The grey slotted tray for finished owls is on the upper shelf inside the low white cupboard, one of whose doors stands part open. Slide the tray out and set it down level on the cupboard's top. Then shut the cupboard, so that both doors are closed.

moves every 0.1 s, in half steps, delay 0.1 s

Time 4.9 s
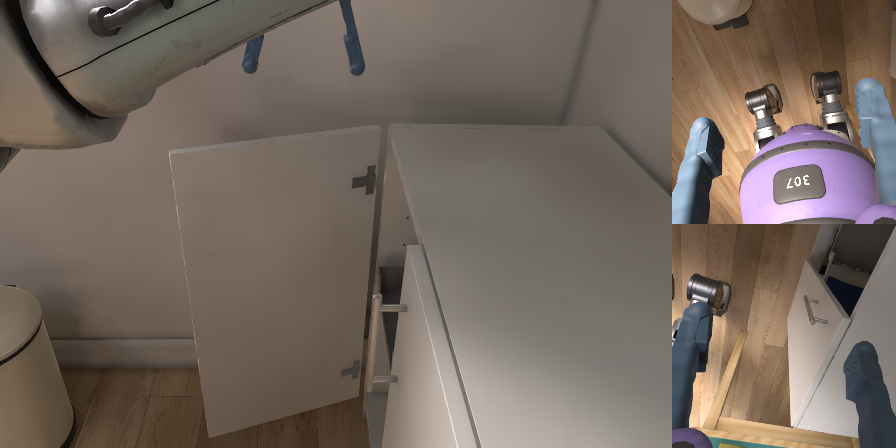C534 R492549404500600500600500505100e522494330 L387532417500600500600500505100e313490390

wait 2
R504504499500502500500
R510508500500504502500
R518512501502508502500
R522518500502510502500
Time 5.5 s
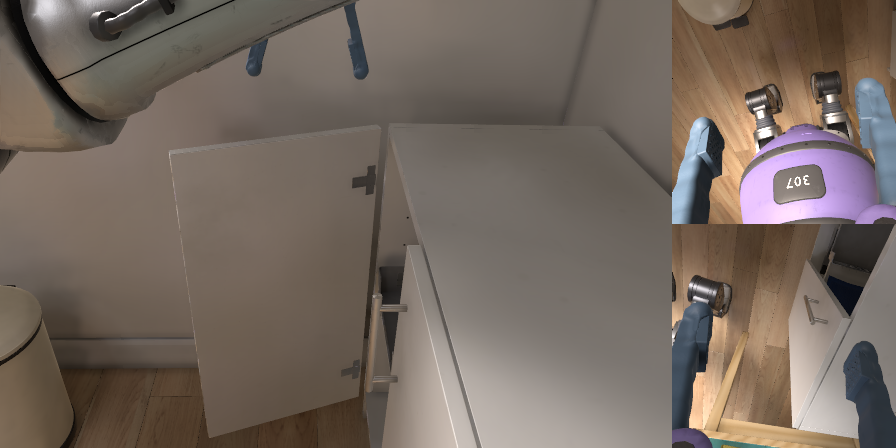C534 R494550404499600500600501503100e523495329 L387532417500600500600500505100e313490390

R526526499501512504500
R529534501501514506500
R529540501503516506500
R525546501501516504500e513546491
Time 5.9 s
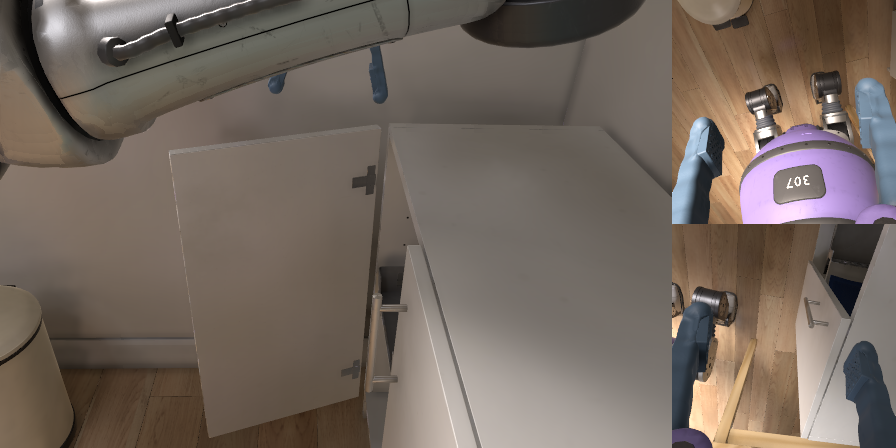C534 R500557404496600502600504493100e525503327 L387532417500600500600500505100e312490390

R519554504499514504500e512554500
R512562510499512506500e511560504
R503566516501512506500e509568513
R492568520499508504500e504566522
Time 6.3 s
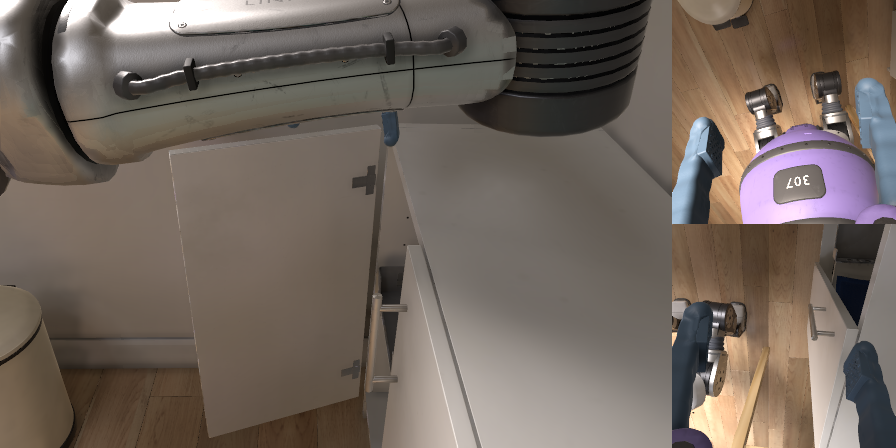C534 R503570406491600503598509482100e528514326 L387532417500600500600500505100e313490390

R480568524498506502500e500562531
R471568530498504500500e495560538 Le500500500
R462564536500498498500e491554549
R449560544501494496500e485546562
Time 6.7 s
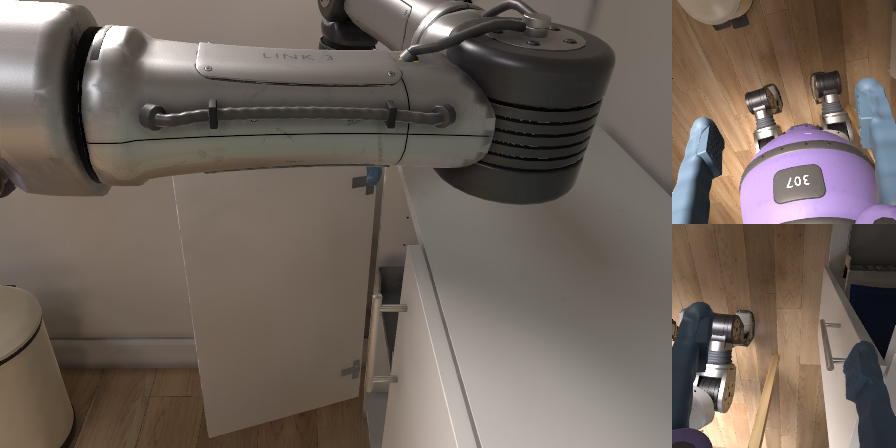C534 R499584411490599502597510478100e528529332 L387532417500600500600500505100e313490390

R445554545501494494500e481538563
R446542547502492489500e478528565
R446534547504488487500e474518568
R446522549505488485500e472506568
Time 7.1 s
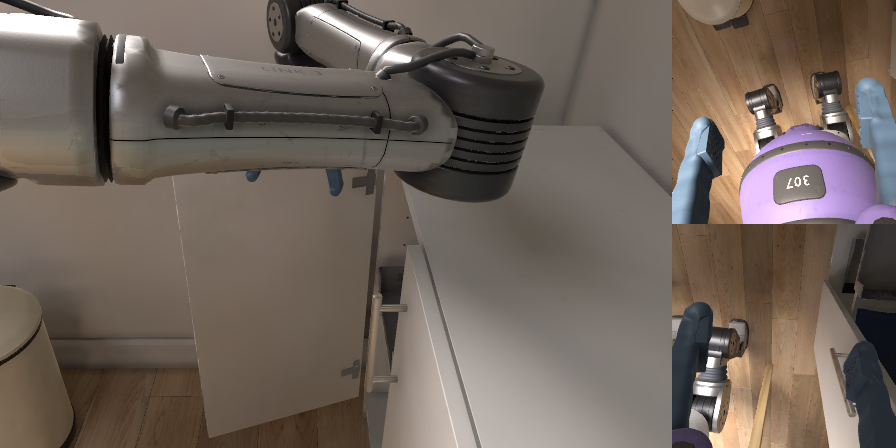C534 R487596422496600502599504484100e524537347 L387532417500600500600500505100e313490390

R450514548507488482500e470496567
R458506547510488480500e469486563
R464500546510488478500e470482557
R470494544510488478500e469478553
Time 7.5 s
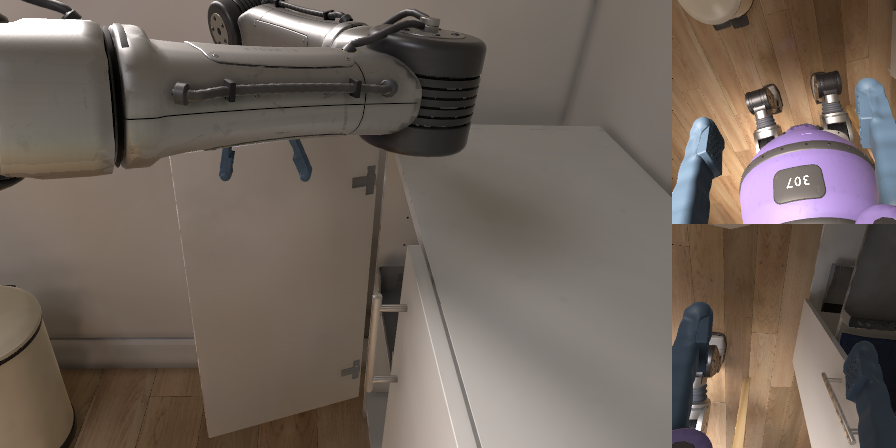C534 R476598433510599508599490494100e518537362 L387532417500600500600500505100e313490390

R475488541510488480500e470474546
R482484536511490482500e475472537
R488484531511492482500e477478531
R491486528509494484500e482476524
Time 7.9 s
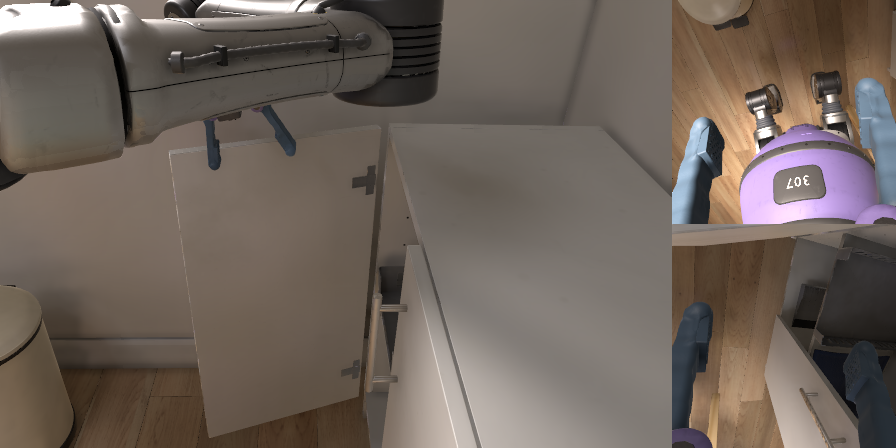C534 R472595442525595516597475500100e511531373 L387532417500600500600500505100e313490390

R494486522508494488500e482478522
R497488517506496491500e490484512
R498494509503498495500
R499498504502500498500
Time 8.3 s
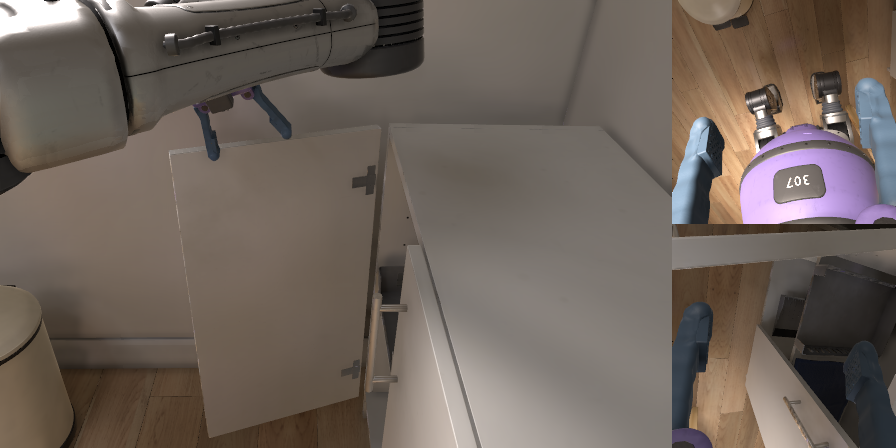C534 R470593447533592522594466502100e507527377 L387532417500600500600500505100e313490390

hold
R500500500
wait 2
R500516500 L487500498
R500544500 L467500498
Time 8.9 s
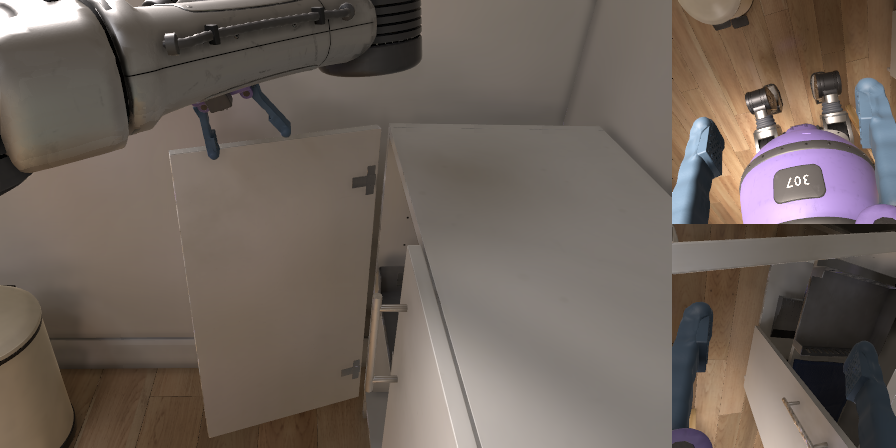C534 R470593447533592523594465502100e507527378 L387532417500600500600500505100e313490390

R497564505 L455500498
R494570513 L457500498
R487556529500498500500 L469500498
R480534545e463512531
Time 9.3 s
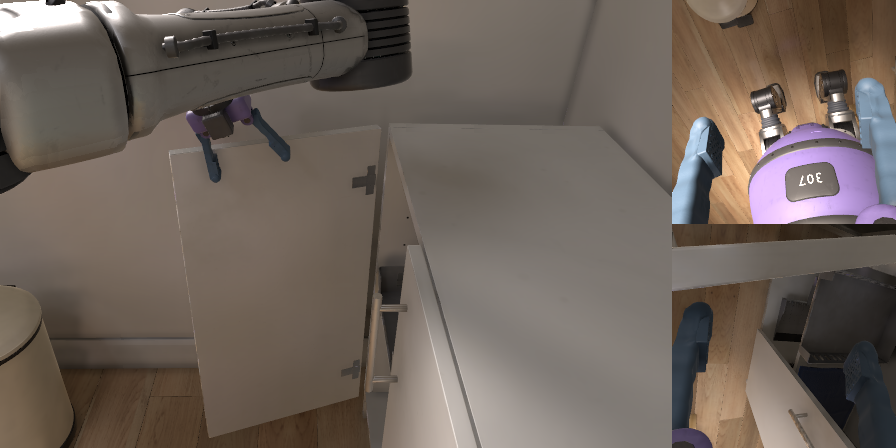C534 R470605448533592522594465502100e505532380 L378532417500600500600500505100e304491389

R476516554e458506535
R476508555e454506535
R478502553
R481498550
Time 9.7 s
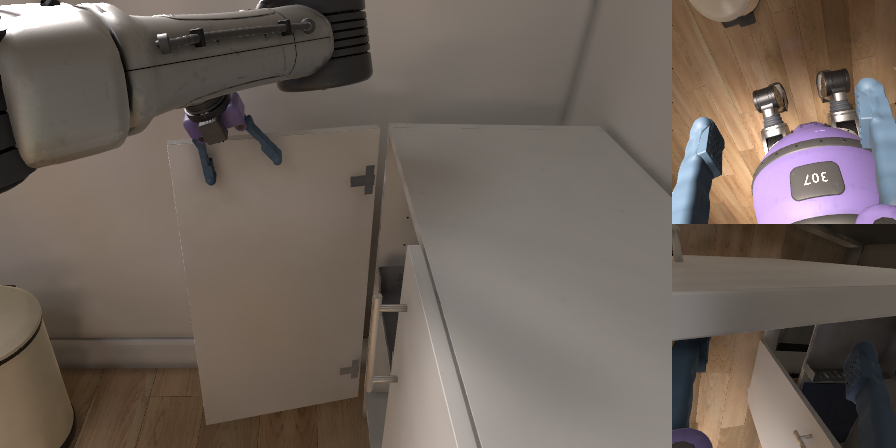C534 R465610459533592522594466503100e495535388 L377532417500600500600500505100e303491389

R484500546500498500500
R486500543500498500496
R497506525
R512518498496500499489
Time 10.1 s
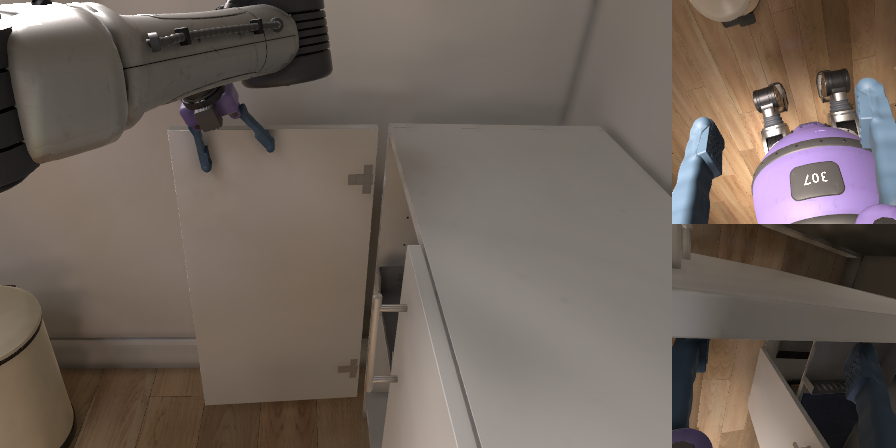C534 R461610470533592522594466504100e486536394 L377532417500600500600500505100e303491389

R529532472489500498500
R542546451485500499492
R549556438484502499500e534512477
R553558435484504499494
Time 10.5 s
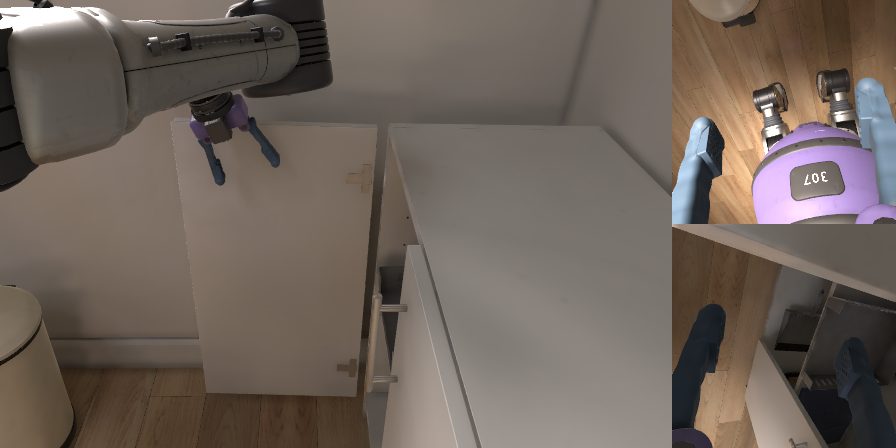C534 R467617465534593516593465506081e488539392 L377532417500600500600500505100e303491389

R555558435484504499500
R557558436481502497495
R562556439481502497500
R564556443482502499496
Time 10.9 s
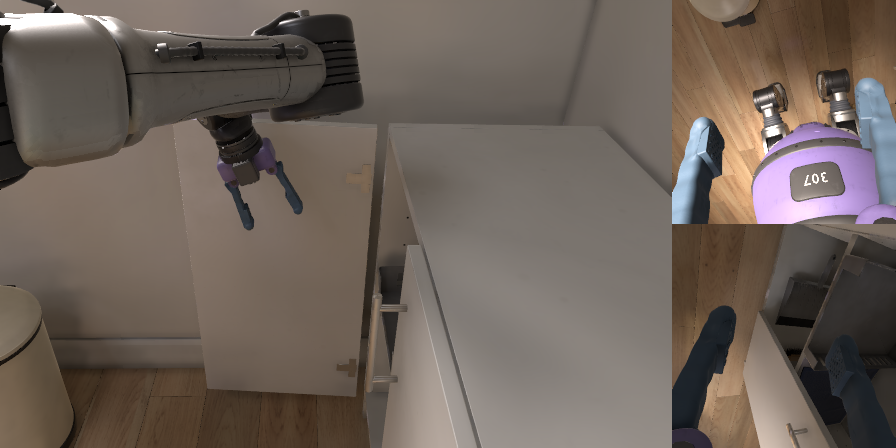C534 R479630450535594502593465509070e495543386 L377532417500600500600500505100e303491389

R567556444482502499500
R567554446484504499500
R569554448484502499500e510518488
R574552449483502497495
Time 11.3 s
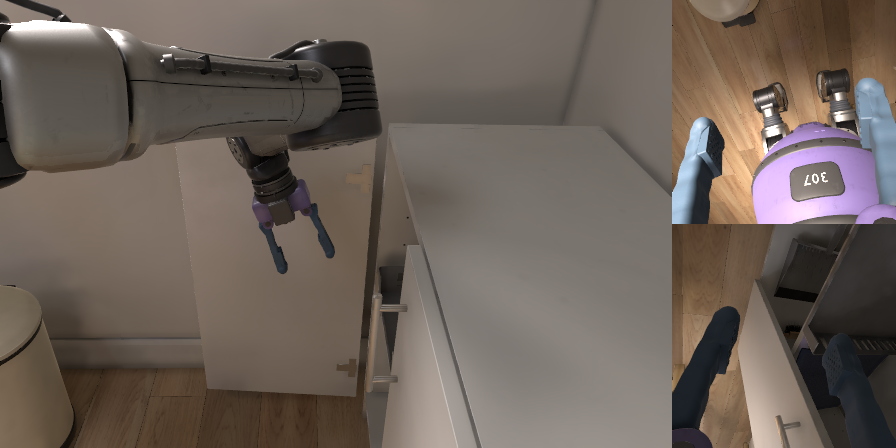C534 R494643437535593489593466512066e500548381 L377532417500600500600500505100e303491389

R571550454483502497500
R569550454484502499500 L500500500
R558542460487502498500
R545532469491502498500
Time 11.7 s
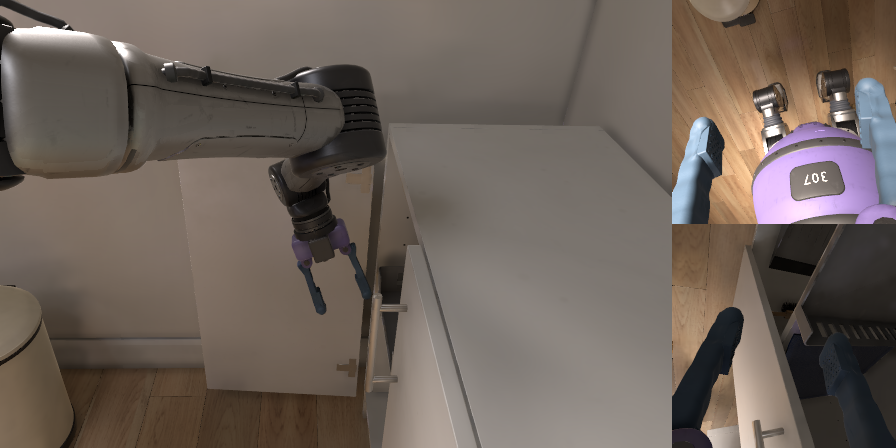C534 R510654426536590476593467515061e500554378 L377532417500600500600500505100e303491389

R527520483494500499500
R511508494
hold
hold
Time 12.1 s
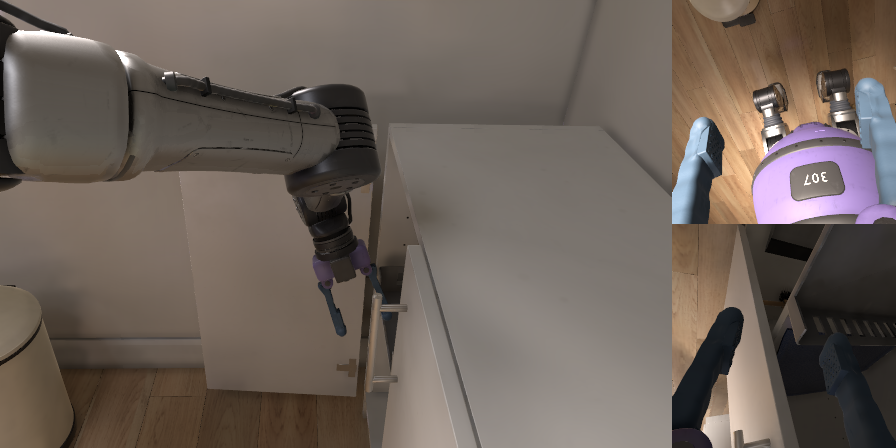C534 R516659422536589471593467516061e499557377 L377532417500600500600500505100e303491389

R519512494500500500497
R537526489500500500493
R542534486
R538538485500500500487
